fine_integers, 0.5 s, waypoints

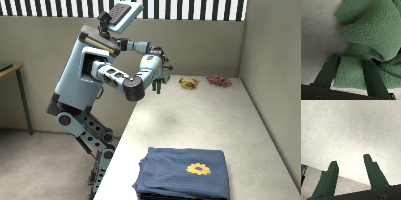R 398 -291 964, 1 0 -100, 27 -96 0, 44. L 548 392 818, -6 -14 -99, -31 -94 16, 45. Base. Camera 103 -1671 1540, 17 90 -41, 98 -18 0
39848,-29079,96353,31114,4292,107,4428,54782,39233,81778,29491,-4832,-521,4476,0,0,0

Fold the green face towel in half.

39850,-29080,96352,31114,4292,106,4428,54648,38676,81891,29495,-4831,-524,3581,14,-12,7
